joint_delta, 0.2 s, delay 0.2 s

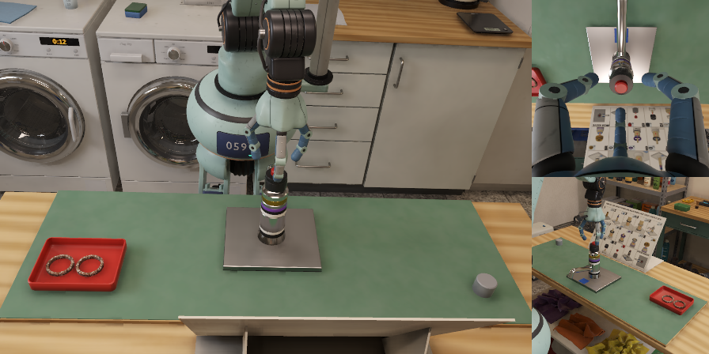R joints -9 12 107 -2 54 -50, 432 63 222, 0 -1 -100, 50 86 -1, 70, tips 0 -43 147, 37 21 147, -37 21 147. Torso joints 280. Base. Camera 1176 -7 764, -79 5 -62, 3 100 5

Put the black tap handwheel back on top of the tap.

R488406534500562510501t500500500i501500500m499500500 B500500500
